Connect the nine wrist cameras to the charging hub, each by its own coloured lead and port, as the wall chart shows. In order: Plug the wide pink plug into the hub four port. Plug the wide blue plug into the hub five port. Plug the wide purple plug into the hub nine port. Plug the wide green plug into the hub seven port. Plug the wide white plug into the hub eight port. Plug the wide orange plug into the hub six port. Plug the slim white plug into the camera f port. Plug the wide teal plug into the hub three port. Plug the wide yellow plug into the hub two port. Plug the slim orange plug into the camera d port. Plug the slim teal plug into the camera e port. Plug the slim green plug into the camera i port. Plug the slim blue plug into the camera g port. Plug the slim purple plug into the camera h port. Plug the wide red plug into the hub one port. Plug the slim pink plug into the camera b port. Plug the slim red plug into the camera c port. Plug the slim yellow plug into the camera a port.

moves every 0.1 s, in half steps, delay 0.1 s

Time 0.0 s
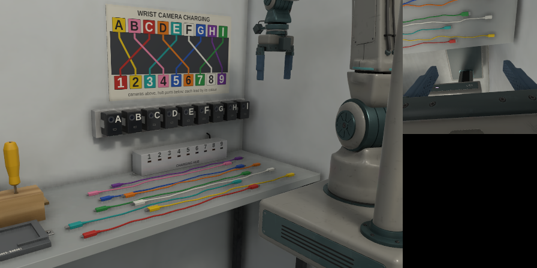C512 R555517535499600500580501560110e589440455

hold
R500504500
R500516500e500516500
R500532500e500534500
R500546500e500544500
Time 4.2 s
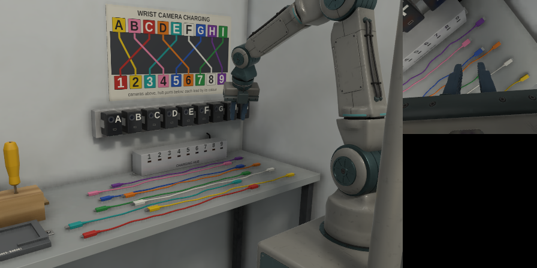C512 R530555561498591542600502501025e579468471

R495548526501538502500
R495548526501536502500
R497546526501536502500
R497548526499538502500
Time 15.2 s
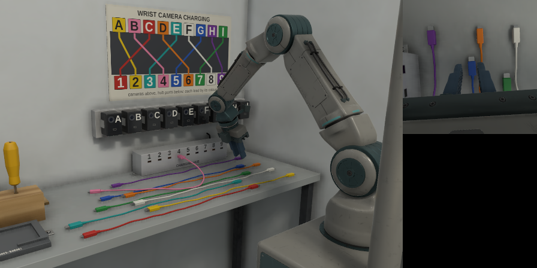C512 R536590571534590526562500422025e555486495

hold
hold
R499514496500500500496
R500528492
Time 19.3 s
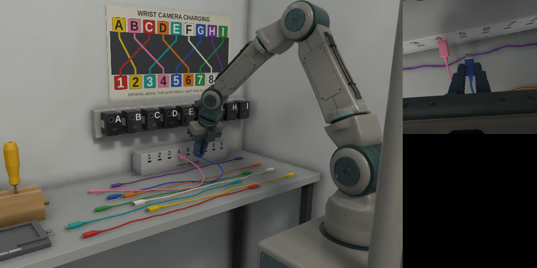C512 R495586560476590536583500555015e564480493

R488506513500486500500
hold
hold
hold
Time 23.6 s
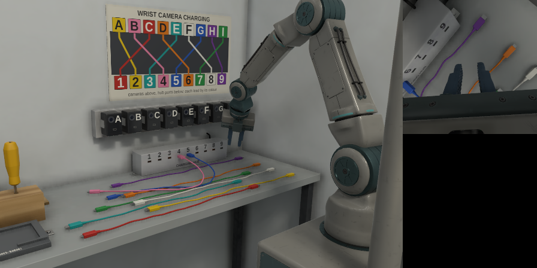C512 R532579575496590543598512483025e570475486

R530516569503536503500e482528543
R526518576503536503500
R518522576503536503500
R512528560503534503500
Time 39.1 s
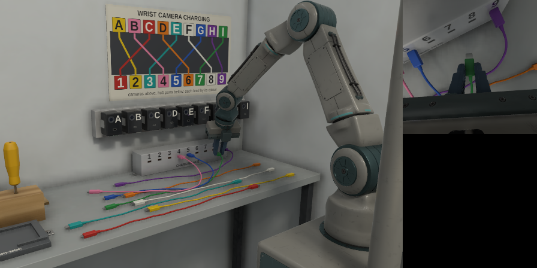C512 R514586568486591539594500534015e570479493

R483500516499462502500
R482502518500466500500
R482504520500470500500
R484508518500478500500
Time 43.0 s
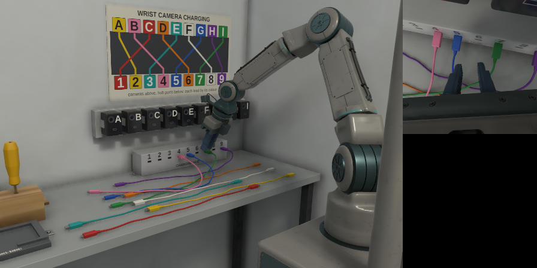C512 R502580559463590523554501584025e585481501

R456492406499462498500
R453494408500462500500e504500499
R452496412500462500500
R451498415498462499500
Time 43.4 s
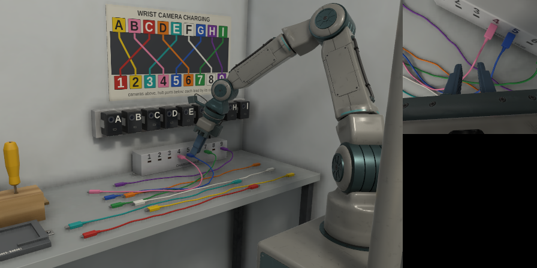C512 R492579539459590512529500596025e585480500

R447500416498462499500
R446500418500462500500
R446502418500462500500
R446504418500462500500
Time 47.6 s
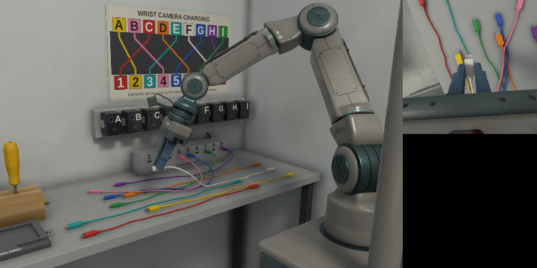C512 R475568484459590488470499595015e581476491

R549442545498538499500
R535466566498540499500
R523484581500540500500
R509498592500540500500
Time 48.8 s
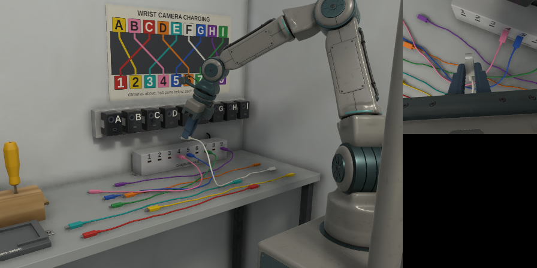C512 R490565537464591520550501587015e583475489

R560544588500520500500e514518537
R565548585500516500500e520520541
R568548582500516500500e520520539
R569546580500514500500e520522539
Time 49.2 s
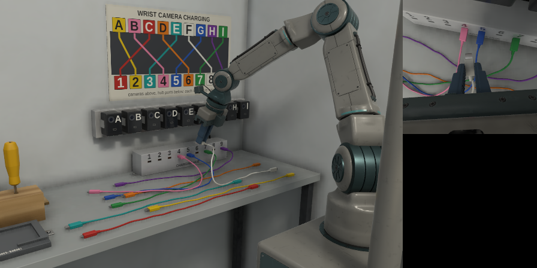C512 R503574556467591525562501579015e586479498

R567544579502514499500e518524538
R564542576501514498500
R554538567500514500500
R531528552500516500500
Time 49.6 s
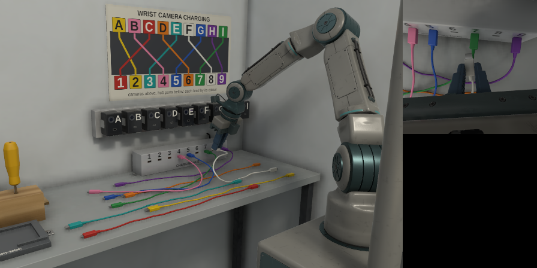C512 R516584572470591528569500572015e590484506

R510518538502518501500
R493510523502516501500
R492504514500512500500
R494500507500508500500
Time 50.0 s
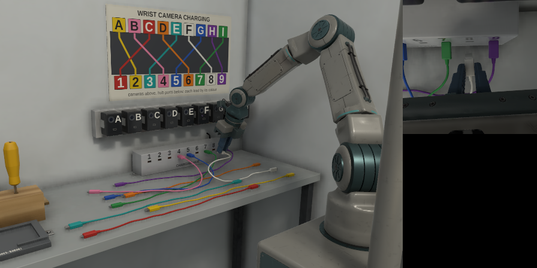C512 R518588580473591532577501563015e586486508

R498500501
hold
hold
hold
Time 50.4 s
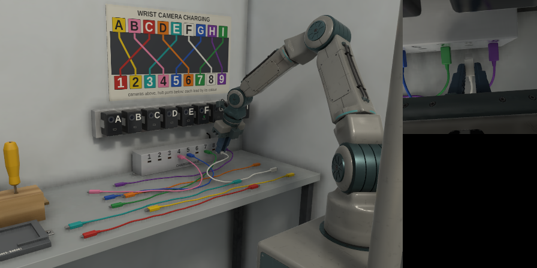C512 R518588580474591532579500562015e585486508

hold
hold
hold
hold
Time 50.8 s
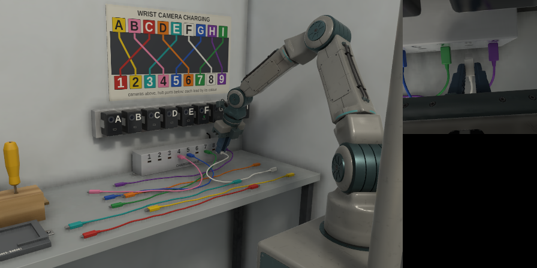C512 R518588580474591532579500562015e585486508

hold
hold
hold
hold
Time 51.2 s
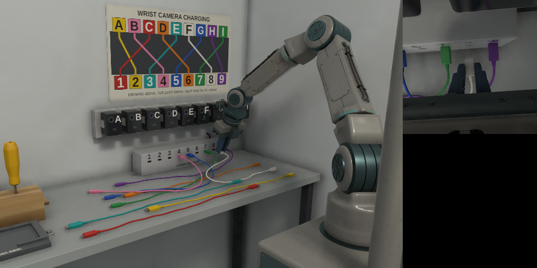C512 R518588580474591532579500562015e585486508

R496498507498502499500
R492496512496504499500
R489498516496504499500
R487498517
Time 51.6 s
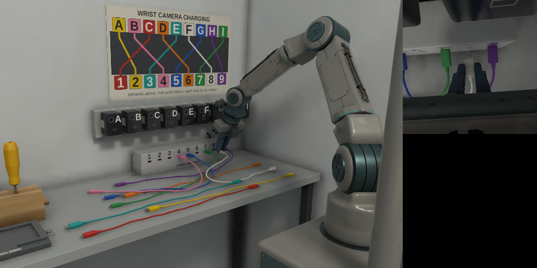C512 R517587582475592531580501560015e584488510

R487500517
R487500517
R486500519
R483500522502500501500
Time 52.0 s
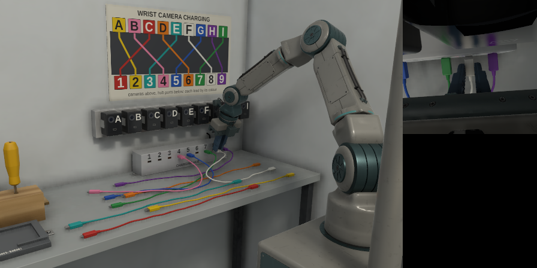C512 R515587584476592530580501560015e583490512

R486500519
R490500514
R496500507
R501500498
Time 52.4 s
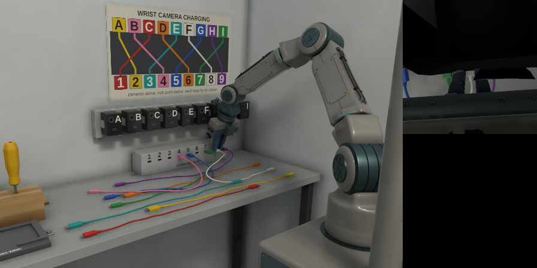C512 R514587585477593529580501560015e582490512

R503500497
hold
hold
R501500498500500500510
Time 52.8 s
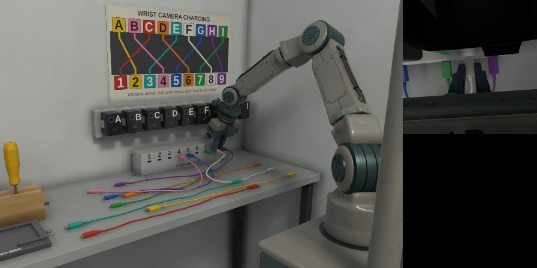C512 R514587585476592531580501560015e583489511

R501500498500500500507
R501496498
R504488495500494500500
R506478485500484500503
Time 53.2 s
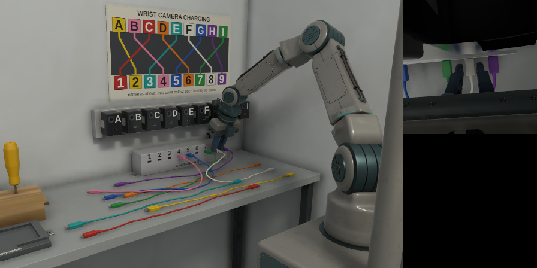C512 R514587584476592531580501560022e583489511

R500472463500476500500
R485474437500470500500
R470480415500466500500
R461488404500462500500e517482478
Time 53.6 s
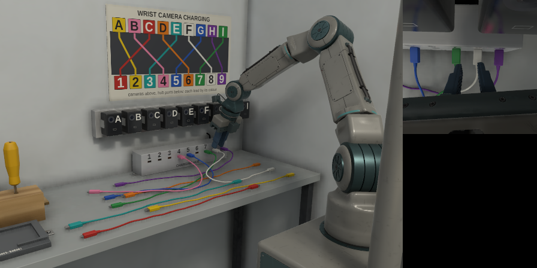C512 R513581575470592527568501574025e588484506

R453492401500462500500e511488482
R448494406498462499500
R440494410498462499500
R439496416500462500500
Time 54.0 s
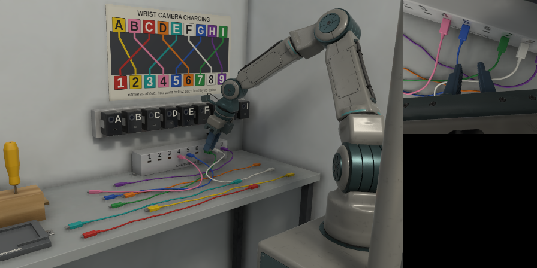C512 R503579555464592518545500589025e589482503

R433498421500462500500
R428498425499462502500
R424498431499462502500
R425500433500462500500
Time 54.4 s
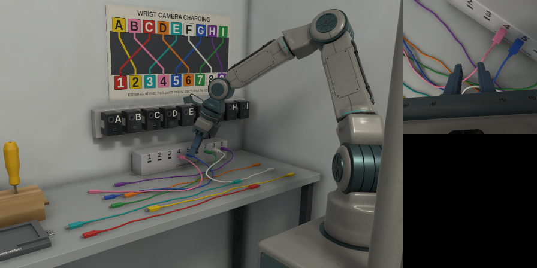C512 R488579538460591507519500598025e584485506

R424502432500462500500e462530533
R425504433499462502500
R428508432499462502500
R430510426500462500500
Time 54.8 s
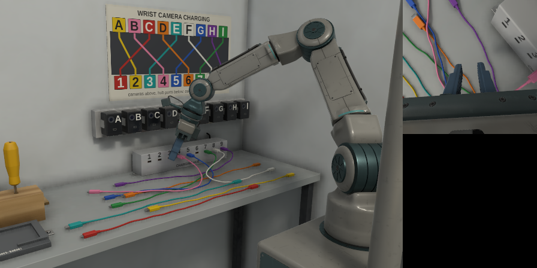C512 R473579524459591496491500600025e575491512

R431514422500464500500
R433518421499464502500
R436520419499462502500
R439522422499462502500
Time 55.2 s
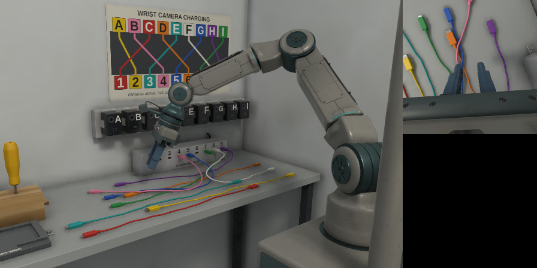C512 R458583507461591485464500593025e562499514

R454526441500466500500
R472530467500470500500e463550521
R487528488499478502500
R494520498499486502500
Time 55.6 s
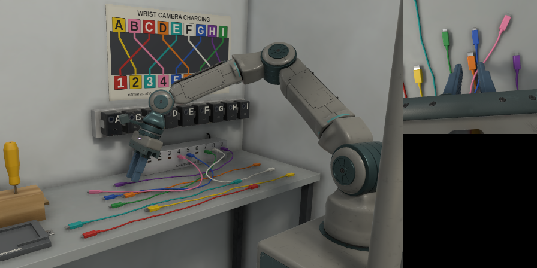C512 R450588497466591476443500582025e553508518

R500508500
hold
hold
R500500500
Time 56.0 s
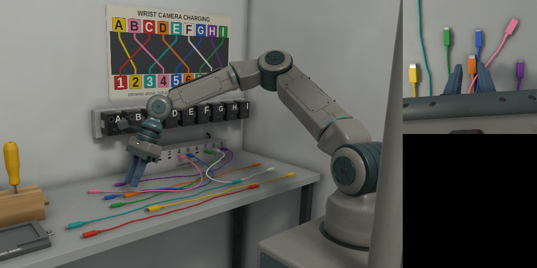C512 R450590497466591475440500580025e553509519

R498502499498500499496
R496510501
R491520502500502500500
R493524502
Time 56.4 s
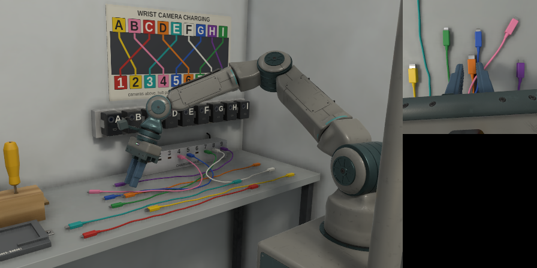C512 R449592497466591474440500580021e552511519

R496522501500502500500
R499520502
R500516500
hold
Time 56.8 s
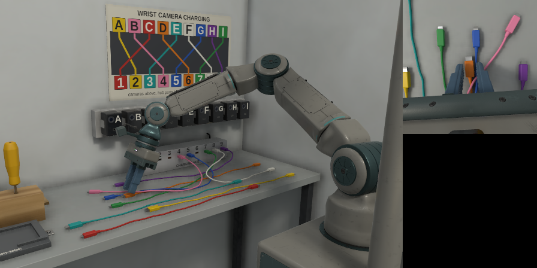C512 R448596497466591475441500581021e551513519

R500502500
R500500500500500500479
hold
hold
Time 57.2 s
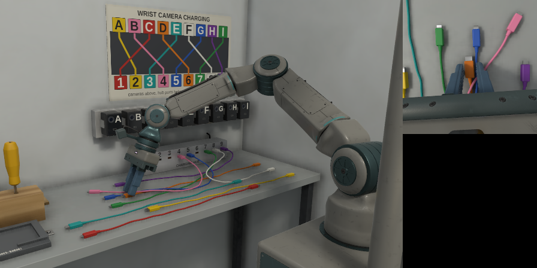C512 R448597497466591475441500581014e550513519

hold
R499498498
R489488488500506500500
R479476479500512500500
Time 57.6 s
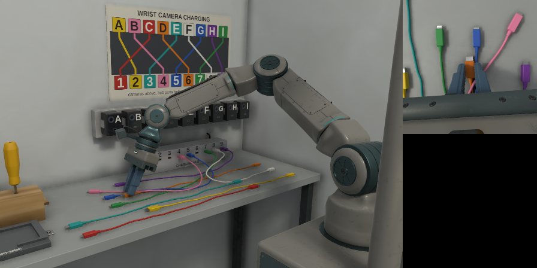C512 R447596496466591475442501581015e550512519

R487466480503522497500
R510462488504528493500
R551472510505526491500
R584488532506522487500
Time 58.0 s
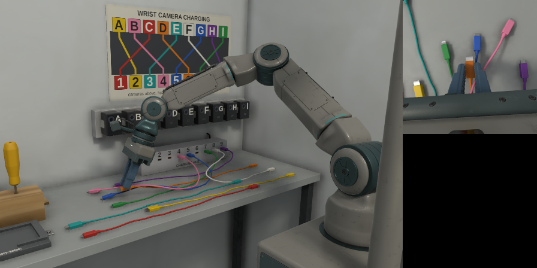C512 R449590494466593483457500590015e551502511

R601498546506520487500e565450489
R604498544506518485500e565456489
R604498544504518485500
R602498544504518485500
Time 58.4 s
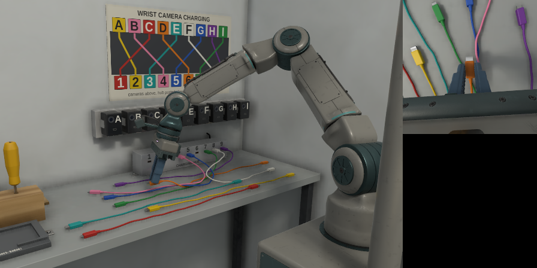C512 R471589503473596491470500595015e565492508

R601500546504518485500
R603498546504518485500
R604494544502518484500
R602488544502520486500e555472476
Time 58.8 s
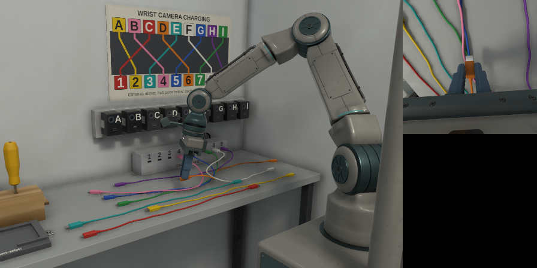C512 R492588513483598497483500598015e577484503

R596476542502524486500e556470470
R593460539501528488500
R582438532500530492500
R571424527500532494500
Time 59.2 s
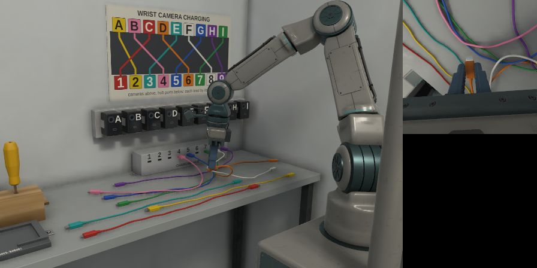C512 R512580521490599500502500600015e588476494

R560412523499534496500
R551406519499536498500
R546402515499536498500
R543402516501536498500
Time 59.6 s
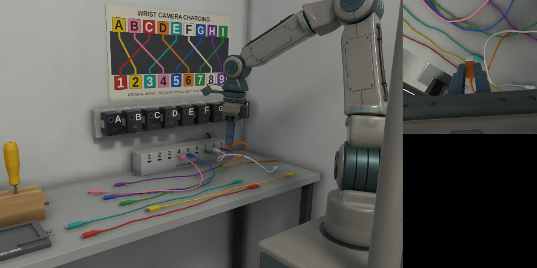C512 R523561525492600502527500596015e593468475

R542408522500536500500e489482420
R534420528501536502500e489490445
R515456544504536507500
R492494558507532510500
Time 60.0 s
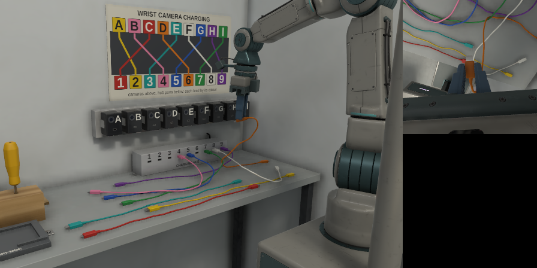C512 R530545532491599506552500586015e591466463

R471536565509522513500
R457564565511514513500
R450580559511510513500
R446582557511510513500
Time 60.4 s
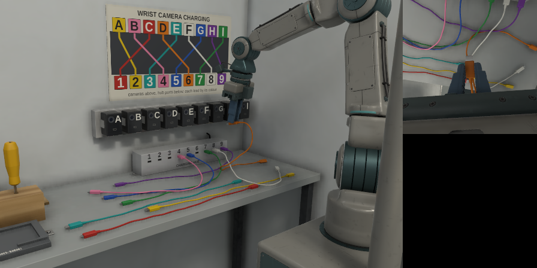C512 R522556545484598513562500578015e594471481

R448580558513508514500
R448580558513508514500
R449580556513508514500
R449578554513508512500
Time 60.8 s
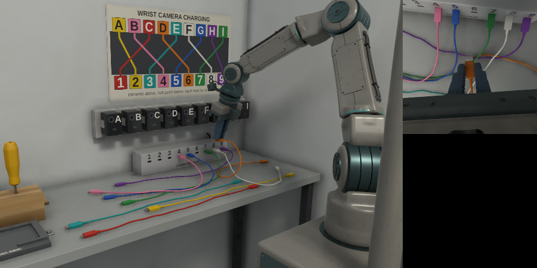C512 R511573557476595522568500574015e589478497

R455568549511508512500
R461556541510508509500
R472538534507512506500
R478522525505514504500
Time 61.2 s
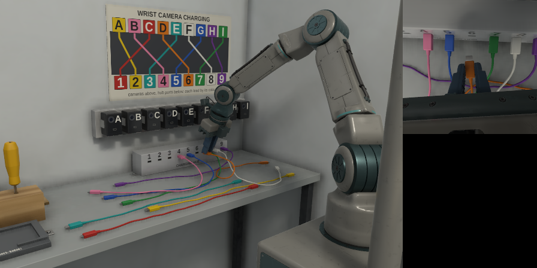C512 R503586566473592529573500568015e580484505

R484510518502514501500
R490504514502512501500
R494502507
hold
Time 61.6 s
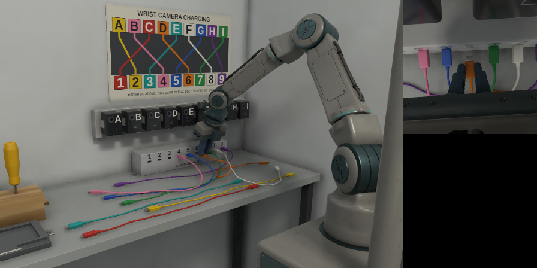C512 R501587569475591532578500562015e576486505

hold
hold
R498498508498502499500
R496496515
R493498519
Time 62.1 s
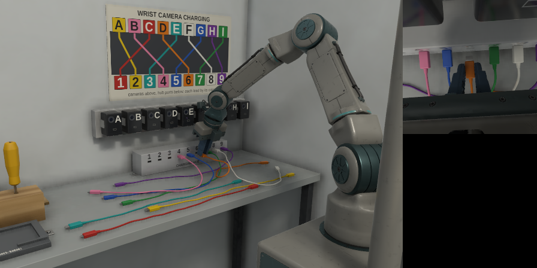C512 R500587570475591532579500562015e575486506

R489500518
R487500515
R487500517
R484500520
